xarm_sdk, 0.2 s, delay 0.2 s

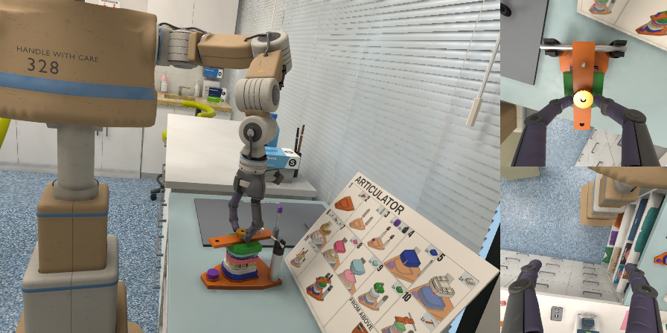R 285 -197 424, 0 0 -100, 0 100 0, 126, tips 0 -74 146, 0 74 147. L 431 380 124, 0 0 -100, 97 26 0, 29, tips 0 23 146, 0 -23 146. Base. Camera 1106 102 509, -88 36 -30, 33 93 15
right.set_servo_cartesian([285.3, -196.7, 424.1, -180.0, -0.1, 179.9])
right.set_gripper_position(850)
right.move_thumb(0.0, -74.4, 146.1)
right.move_index(0.0, 73.6, 146.7)
left.set_servo_cartesian([431.2, 380.3, 124.2, 179.9, 0.2, 105.1])
left.set_gripper_position(195)
left.move_thumb(0.0, 22.6, 145.9)
left.move_index(0.0, -23.0, 146.2)
base.move(0.0, 0.0, 0.0)

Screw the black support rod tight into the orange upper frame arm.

right.set_servo_cartesian([285.3, -196.9, 424.1, -180.0, -0.1, 179.9])
left.set_servo_cartesian([411.7, 391.6, 164.4, 179.8, 0.3, 112.2])
left.set_gripper_position(257)
left.move_thumb(0.0, 27.9, 146.0)
left.move_index(0.0, -26.8, 146.1)
